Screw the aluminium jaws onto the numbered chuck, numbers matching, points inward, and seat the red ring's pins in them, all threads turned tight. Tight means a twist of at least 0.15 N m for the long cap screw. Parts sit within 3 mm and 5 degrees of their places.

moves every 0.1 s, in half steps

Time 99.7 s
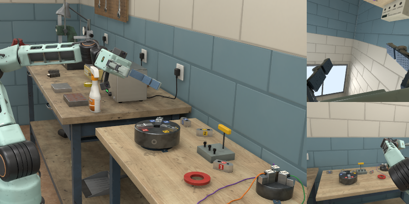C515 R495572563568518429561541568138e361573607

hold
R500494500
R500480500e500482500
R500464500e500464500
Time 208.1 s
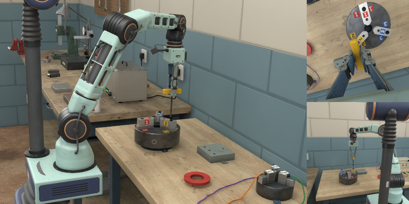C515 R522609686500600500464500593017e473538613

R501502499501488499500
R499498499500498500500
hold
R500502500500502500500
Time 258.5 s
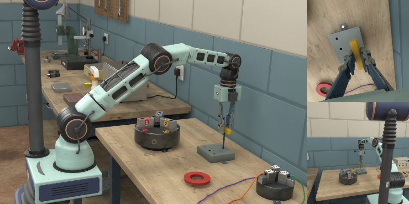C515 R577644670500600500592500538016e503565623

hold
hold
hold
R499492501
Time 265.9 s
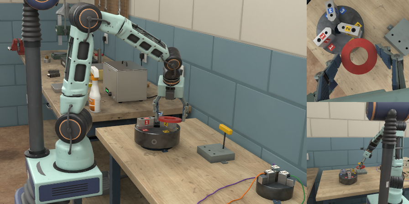C515 R519629667501590544600502492095e447529601

R466466596513458502500
R466468593514458501500
R466482593516460499500
R469500588516464499500e565516506
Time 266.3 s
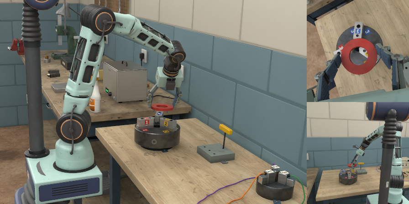C515 R511623688485585550597502524095e457532603

R480526559511476498500
R493544522507490499500
R498532504
R500510497500500500500
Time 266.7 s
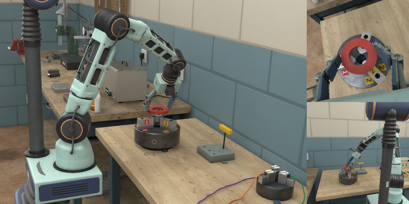C515 R508631697479582553593500536095e467534604

R500498497
hold
hold
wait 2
R500498497
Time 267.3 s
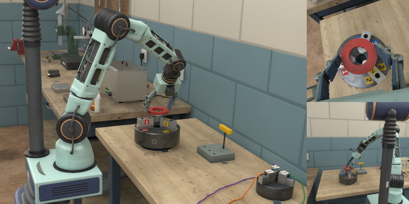C515 R508631696480583552593500536095e467534604

hold
R500496497
hold
hold
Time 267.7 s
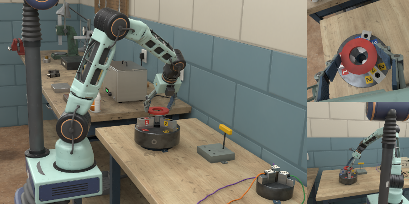C515 R508631696480583552593500536095e467534604

R500500500
R499506499
R500508497501500499500
R500508497
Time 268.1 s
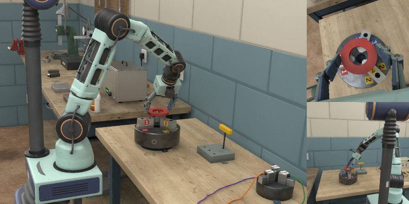C515 R508632696480583553593499536095e467534603

R497508497
R499510499
R500510500499500499500
R501508499
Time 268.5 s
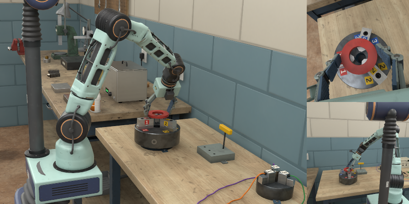C515 R508635696481583552593499536095e468535604

R500508500
R500510500
R499508499
hold
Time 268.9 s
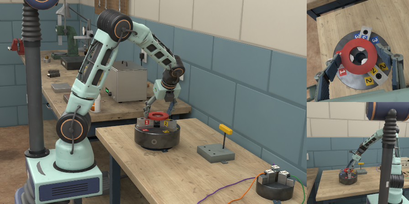C515 R508637696480583552593499536095e469535604

hold
R500498500500500500500
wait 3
R500500500500500500516
hold
hold
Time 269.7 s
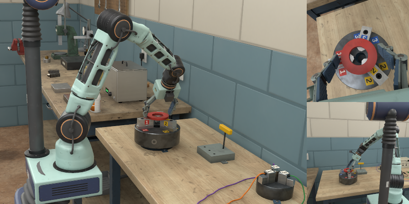C515 R508637696481583552593499536110e469535604

hold
R500492500
R499466499
R497440494500500500526
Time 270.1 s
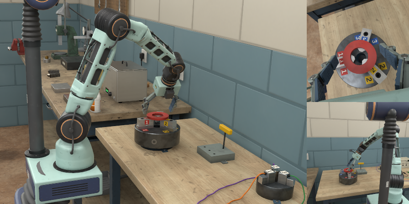C515 R508631696481583552593499536112e467534604

R488422484
R481414476
R479412473
R480420475
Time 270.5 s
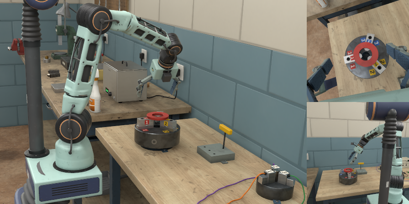C515 R504613690481583552594499535138e453530602

R483434478
R488452484
R495476494
hold
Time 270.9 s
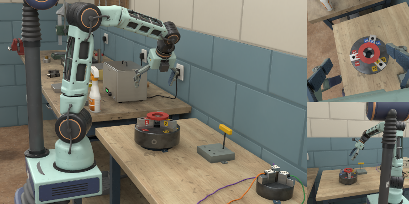C515 R502604688481583552594499535138e445529602

hold
R500500500
hold
hold
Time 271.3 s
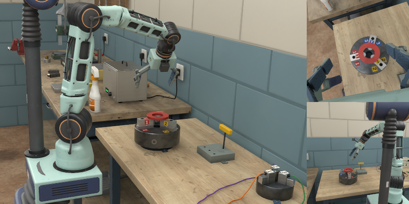C515 R502604688480583552593500536138e445529602

hold
hold
hold
hold
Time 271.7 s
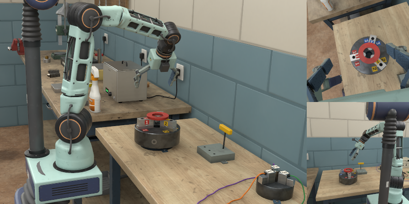C515 R502604688480583552593500536138e445529602

done
